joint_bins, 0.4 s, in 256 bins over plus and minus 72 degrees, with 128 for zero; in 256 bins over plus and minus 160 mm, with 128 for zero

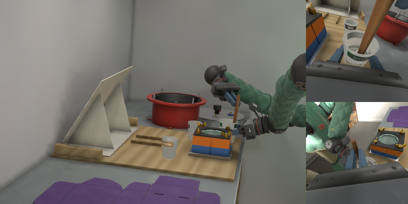R joints 25 75 -5 109 -31 90 -65, 572 -446 172, -17 91 -38, 98 19 2, 11. L joints 117 -15 -112 106 31 -72 -60, 599 -448 52, 82 -47 -32, -50 -87 0, 67. Torso joints 458. Base. Camera 1302 1445 576, -20 -96 -21, -98 19 7

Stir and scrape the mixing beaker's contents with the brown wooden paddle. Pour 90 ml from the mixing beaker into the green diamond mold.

144 117 120 115 120 139 133 0 128 128 128 128 128 128 128 148 128 128 128 128
